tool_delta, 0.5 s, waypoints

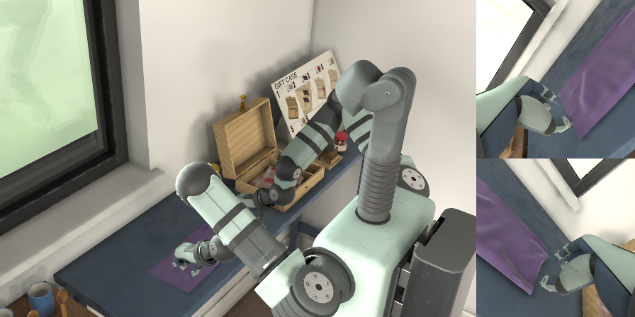R 25 1055 1328, -17 98 11, -78 -21 59, 16, tips 13 20 104, 13 59 105, 6 37 62, -8 34 56. L -107 1062 1133, -16 98 12, 78 20 -59, 15, tips 12 -20 105, 13 -59 106, 5 -36 62, -9 -34 55. Base. Camera 1119, 1 54 84, 100 -2 0

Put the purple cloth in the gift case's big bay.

R521505480511506439513t500492500i500508500m500500500r500500500 L521444493487506561513t500509500i500492500m500500500r500500499 B500500500
